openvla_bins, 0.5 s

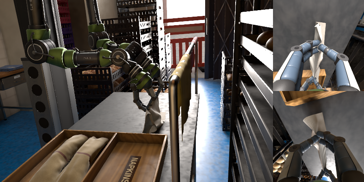R 41 69 978, 19 95 25, -92 9 39, 0, tips 0 -8 143, 12 3 145, -12 7 144. L 92 15 1141, 19 95 25, 95 -12 -29, 0, tips 0 9 144, 12 -5 145, -12 -4 146. Base. Camera 470, -8 -95 -29

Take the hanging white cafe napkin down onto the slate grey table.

101 153 145 124 132 114 0 128 128 128 128 128 128 128 128 128 101 154 145 125 132 116 1 128 128 128 128 128 128 128 128 128 128 128 128
